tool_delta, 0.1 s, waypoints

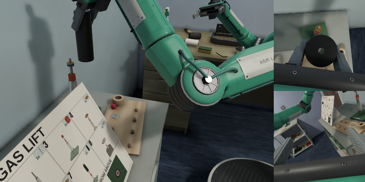R 341 201 1096, -48 7 -87, -82 31 48, 110. L -153 164 666, -43 87 25, 49 -1 87, 49. Camera 549, 2 50 86, 100 -4 0

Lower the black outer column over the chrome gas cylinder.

R500500500500500500500 L522501513500501500490
